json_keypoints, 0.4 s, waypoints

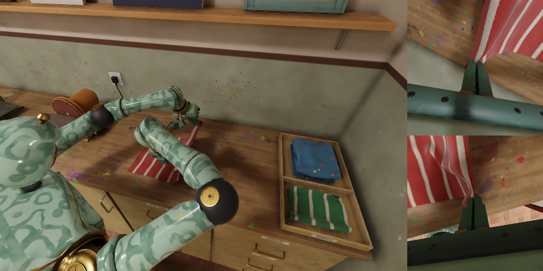R 479 -126 164, 32 -7 -95, 34 -92 18, 2. L 707 -39 168, 48 -18 -86, -31 88 -36, 2. Base. Camera 176 -494 738, 58 45 -68, 61 -80 -1
{"right": {"points": [440.3, -117.5, 277.7, 474.9, -115.9, 162.3, 482.3, -136.0, 166.3]}, "left": {"points": [649.6, -18.1, 270.9, 703.5, -29.6, 163.7, 710.4, -49.2, 171.6]}, "base": [0.0, 0.0, 0.000]}

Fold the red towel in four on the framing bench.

{"right": {"points": [442.6, -137.3, 261.6, 476.5, -137.9, 146.0, 484.1, -157.8, 150.4]}, "left": {"points": [657.4, -34.5, 253.9, 715.2, -47.7, 149.1, 721.5, -65.1, 156.7]}}
